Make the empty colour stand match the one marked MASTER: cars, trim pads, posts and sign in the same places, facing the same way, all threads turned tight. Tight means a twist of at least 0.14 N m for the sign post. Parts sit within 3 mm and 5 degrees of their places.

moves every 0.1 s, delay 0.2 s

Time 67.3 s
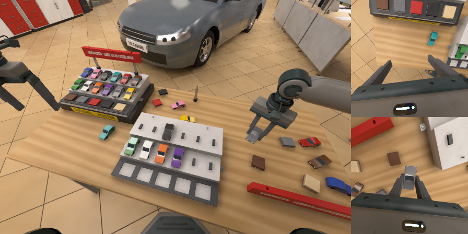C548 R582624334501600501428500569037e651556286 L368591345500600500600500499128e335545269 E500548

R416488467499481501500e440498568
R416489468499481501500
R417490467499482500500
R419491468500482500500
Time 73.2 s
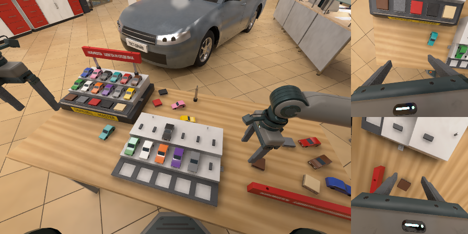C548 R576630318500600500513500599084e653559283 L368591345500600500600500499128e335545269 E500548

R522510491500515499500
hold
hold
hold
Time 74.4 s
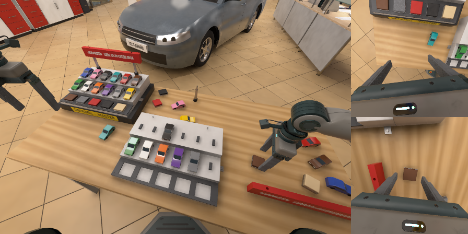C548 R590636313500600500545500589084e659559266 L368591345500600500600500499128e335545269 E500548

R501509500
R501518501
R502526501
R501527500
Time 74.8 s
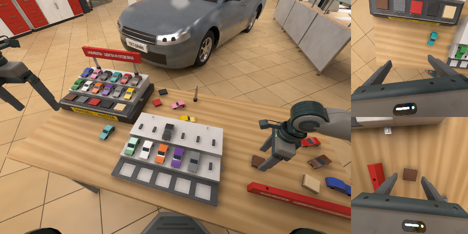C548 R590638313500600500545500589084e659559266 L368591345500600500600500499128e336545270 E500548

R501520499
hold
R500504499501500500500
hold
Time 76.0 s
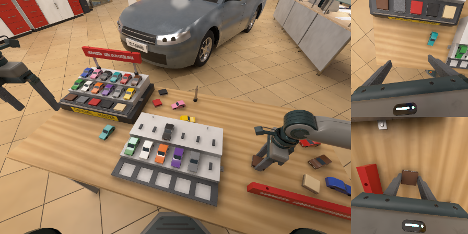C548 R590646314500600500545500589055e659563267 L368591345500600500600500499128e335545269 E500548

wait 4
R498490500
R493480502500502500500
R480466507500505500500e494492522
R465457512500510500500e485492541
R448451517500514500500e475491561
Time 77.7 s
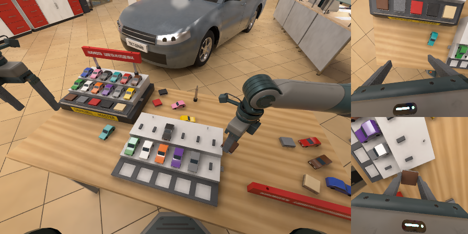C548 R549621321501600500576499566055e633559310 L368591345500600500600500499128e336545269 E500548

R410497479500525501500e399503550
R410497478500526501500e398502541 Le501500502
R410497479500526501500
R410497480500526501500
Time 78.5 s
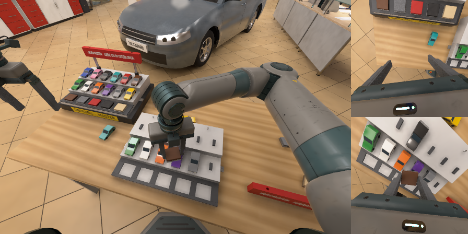C548 R492619310502600500599499516055e570559341 L369592345500600500600500499128e336545269 E500548

R413499490501525501500
R426508493500521501500
R443520495500517501500
R464538498
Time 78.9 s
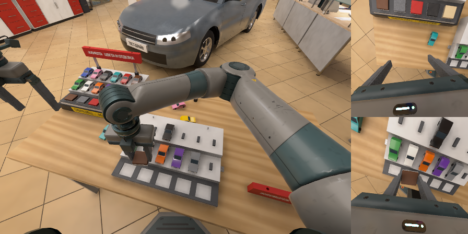C548 R463619307501600500599499489055e540559340 L369592345500600500600500499128e336545269 E500548

R481551499501506502500
R493551501
R499543501
R501527501
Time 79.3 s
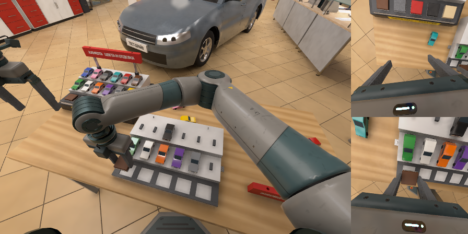C548 R448628306501600499597499474055e527565336 L369592345500600500600500499128e337545269 E500548

R501514500
hold
hold
hold
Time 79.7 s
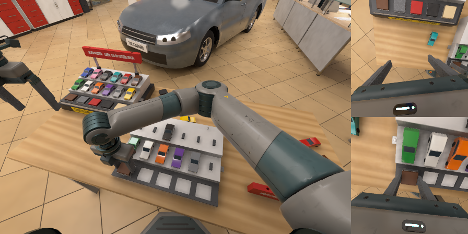C548 R447639306500600500596500473055e527572335 L369591345500600500600500499128e336545269 E500548

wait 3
R502499499
hold
R502499500
hold
hold
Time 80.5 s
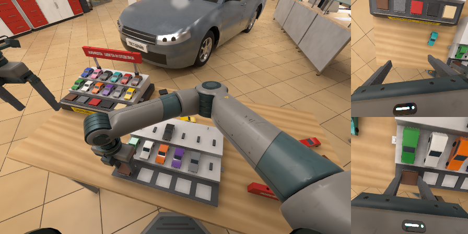C548 R448640306500600500596500473055e527572335 L369592345500600500600500499128e336545269 E500548

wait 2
R501500499
R501501499
R501503499
R501505499
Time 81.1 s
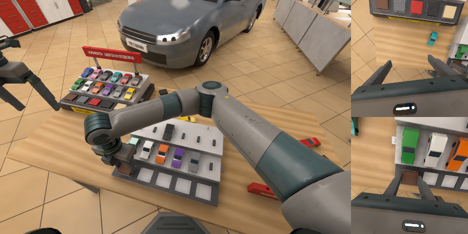C548 R448640306500600500596500473055e528572335 L369592345500600500600500499128e336545269 E500548

R501506499
R500506499
hold
hold
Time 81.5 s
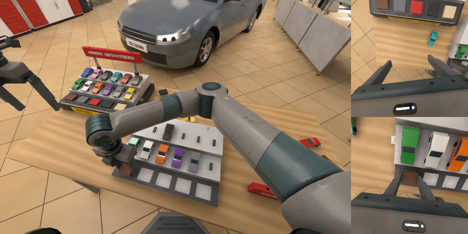C548 R448642306500600500596500473055e528573335 L369592345500600500600500499128e336545269 E500548

hold
R501499498500500500510
R501499499500500500509
hold
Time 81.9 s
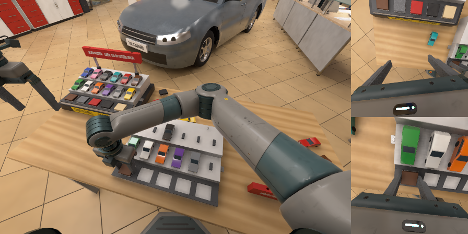C548 R448643306500600500596500473056e528574335 L369591345500600500600500499128e336545269 E500548

R501499499
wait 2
R501490499
R503479499
R511464501
R524455504500500500520e520471511
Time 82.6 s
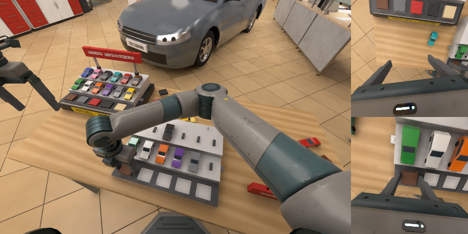C548 R448642306500600500596500473064e527573335 L369592345500600500600500499128e336545269 E500548

R545456507500499500500
R564465511
R579477513500498500500
R587486515
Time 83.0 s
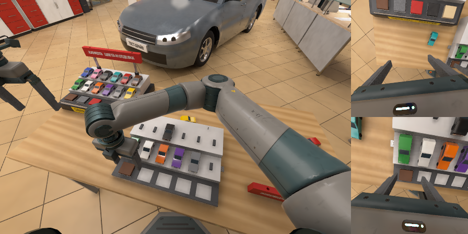C548 R454630307500600500596500473084e533566338 L369591345500600500600500499128e337545269 E500548

R590492515500498499500
R591495515499498499500
R591496515
R591496515500498499500
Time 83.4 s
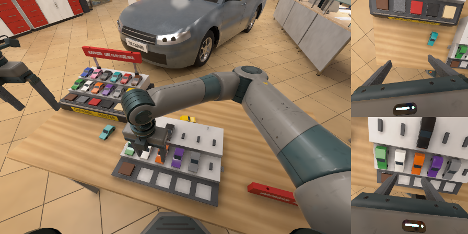C548 R479624312499600501597501475084e558562341 L369591345500600500600500499128e336545269 E500548

R592497515500498499500
R592498515500498499500
R592499515
R591500515500498499500
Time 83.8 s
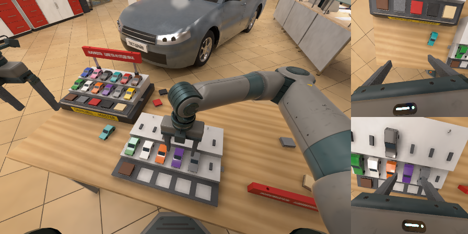C548 R507623317499600500597501477084e589561336 L369591345500600500600500499128e336545269 E500548

R591500515
R591500514500498499500
R591499514e578490430
R591500515500498499500
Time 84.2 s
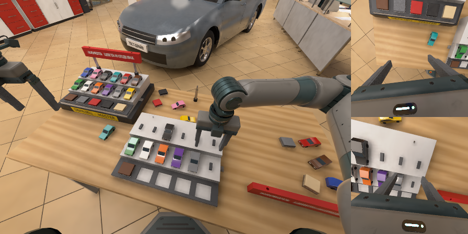C548 R535623322499600500598501479084e620560321 L369591345500600500600500499128e336545269 E500548

R590502515
R590505515500498499500
R590509515
R590513515500498499500
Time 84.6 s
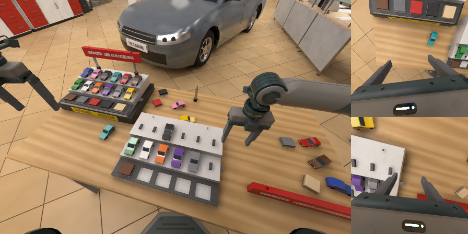C548 R563623327499600500598501481084e644557298 L368591345500600500600500499128e336545269 E500548

R589515515
R589516515501498499500e523495446
R589517515
R588517515501498499500
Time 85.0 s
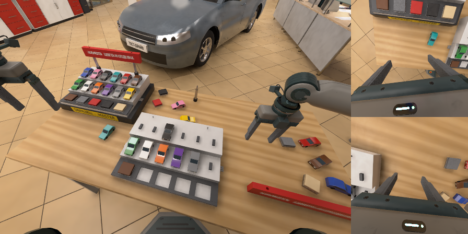C548 R591626332499600499599501483084e656557276 L368591345500600500600500499128e335545269 E500548

R584517514
R577516513
R561514510501499499500
R545511508
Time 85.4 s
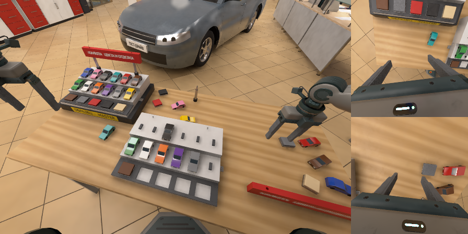C548 R619632336499600499599501485084e660556263 L368591345500600500600500499128e335545270 E500548

R526506504
R513503502
hold
hold
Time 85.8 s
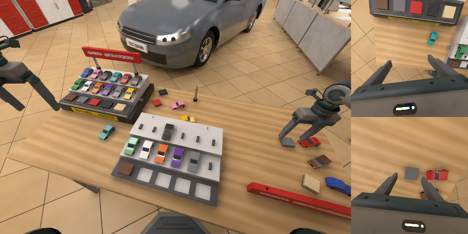C548 R636636339499600500599501486084e661556259 L368591345500600500600500499128e335545269 E500548

hold
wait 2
R499499499
R498499499
hold
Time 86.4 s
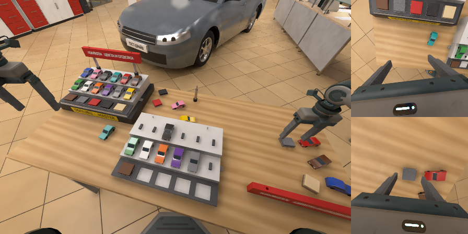C548 R637637339500600500599500486084e661556258 L368591345500600500600500499128e335545269 E500548

hold
hold
hold
R500508499
R500518499
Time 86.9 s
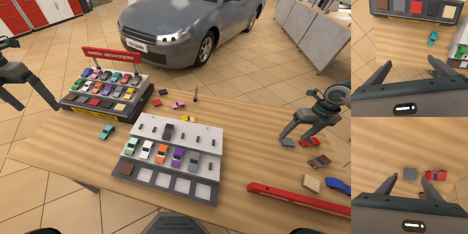C548 R636637339500600500599500486084e661556259 L368591345500600500600500499128e335545269 E500548

R500526499
R500527500
R500519500
R500511499
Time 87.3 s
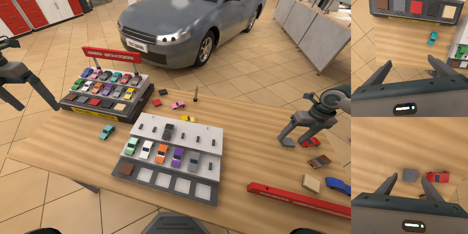C548 R636642339500600500599500486084e661557259 L368591345500600500600500499128e335545270 E500548

hold
hold
hold
hold
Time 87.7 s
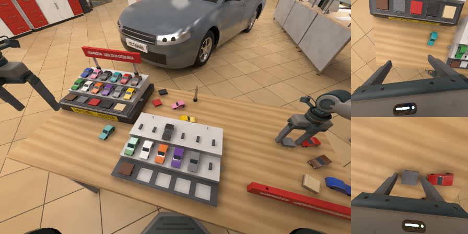C548 R636646339500600500599500486084e661559260 L368591345500600500600500499128e335545269 E500548

R500499499500500500460
R500499499500500500460
R500499499500500500460
R500499499500500500490
R500499499500500500490
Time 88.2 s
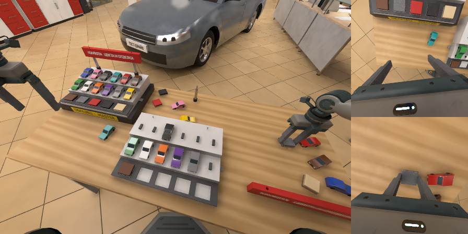C548 R636646339500600500599500486055e661559260 L368591345500600500600500499128e335545269 E500548

R500499499500500500490
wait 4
R499489499
R498477499
R492462498
R482454495
R462458490500501500500e500490504
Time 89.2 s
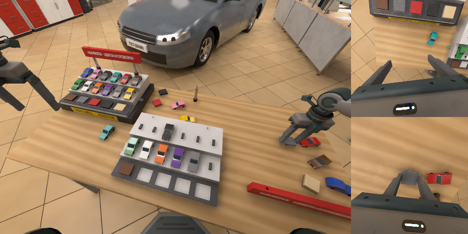C548 R636643339500600500599500486055e661558260 L368591345500600500600500499128e335545269 E500548

R441467485e498493510
R424477481500502500500e495496520
R415483479
R411485477499502501500
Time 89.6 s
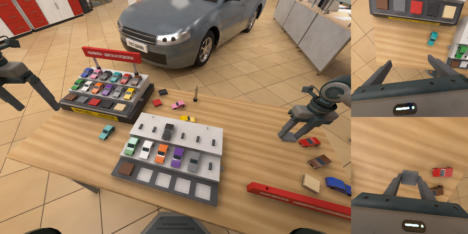C548 R624630337501600501599499485055e661555260 L368591345500600500600500499128e335545270 E500548

R409486477499502501500
R408486477499502501500
R408487477499502501500e470503565
R408487477499502501500e463502571
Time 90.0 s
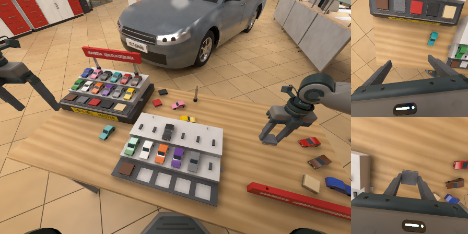C548 R596626330501600501599499483055e658556270 L368591345500600500600500499128e335545270 E500548

R408488476499502501500e454502576
R408490476e443502580
R408493476500502501500e432504581
R408494476500502501500e424504579
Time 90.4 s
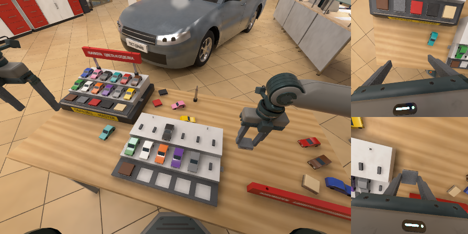C548 R567622324501600500598499481055e648557291 L368592345500600500600500499128e335545269 E500548

R408496476500502501500e415504575
R408496476499502501500e406504569
R408497476e398503561
R408496476500502501500e394501552
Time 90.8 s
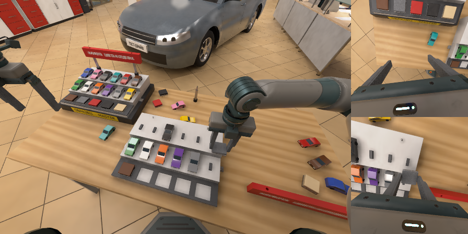C548 R538621317501600500598499478055e626558317 L368592345500600500600500499128e336545269 E500548

R409496476500502501500
R409496477
R409496477500502501500
R409496477
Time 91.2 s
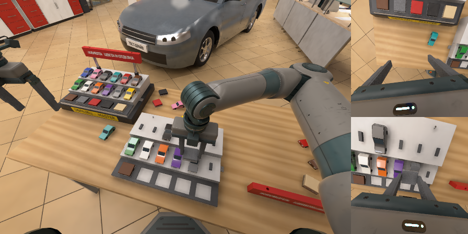C548 R509619310501600500597499476055e593557335 L369592345500600500600500499128e336545269 E500548

R412499477500502501500
R423507480
R439519483
R460537489501501502500
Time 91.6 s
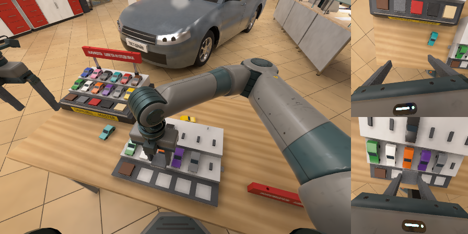C548 R481618304501600500597498474055e559557341 L369591345500600500600500499128e336545269 E500548

R479551494
R491553498
R498545500
R500529500
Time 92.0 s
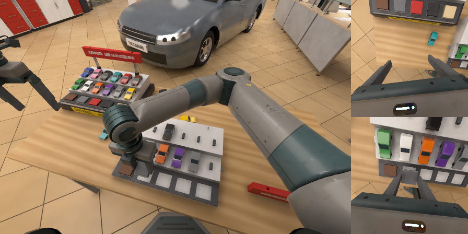C548 R467630301501600500596499473055e542563340 L369591345500600500600500499128e336545269 E500548

hold
hold
hold
hold
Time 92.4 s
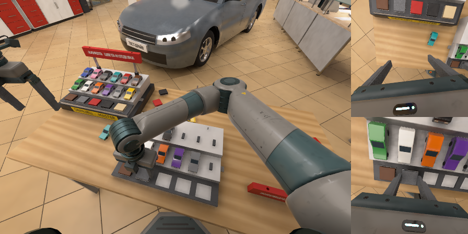C548 R467639301500600500596500473055e542571339 L369591345500600500600500499128e336545269 E500548

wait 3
R502499499
hold
hold
R502499499
hold
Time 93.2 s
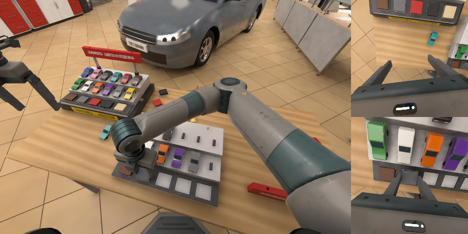C548 R467640301500600500596500473055e543571339 L369591345500600500600500499128e336545269 E500548

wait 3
R500499498
R500499497
R499501497500501500500
R500504498
R500506498
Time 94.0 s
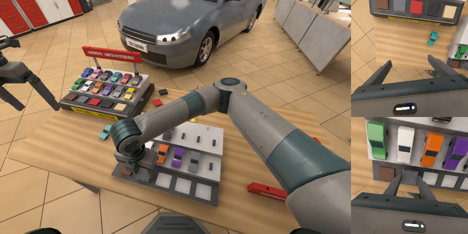C548 R467640301500600500596500473055e543571339 L369591345500600500600500499128e336545269 E500548

R501499499
hold
hold
hold
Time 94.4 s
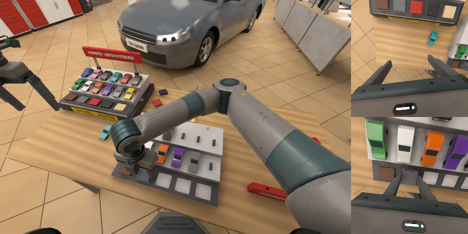C548 R467640301500600500596500472055e542572339 L369591345500600500600500499128e336545269 E500548

hold
hold
hold
R501500499
R501501499
R501503499
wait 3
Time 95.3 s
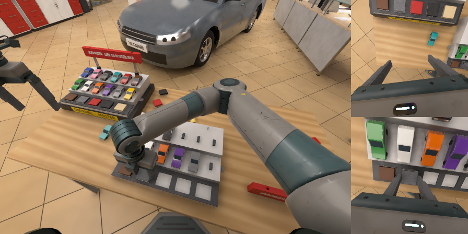C548 R467640301500600500596500473055e542572339 L369591345500600500600500499128e336545269 E500548

R501502499
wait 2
R501502500
R502502499
hold
R502502498
R501502497
R501502498
R500502498
R500502499
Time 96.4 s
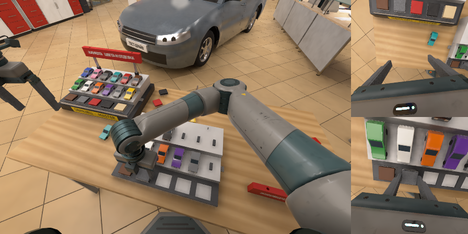C548 R467640300500600500596500472055e543572339 L369591345500600500600500499128e336545269 E500548

hold
R499502500
R499502501
R500502502
R502502502
hold
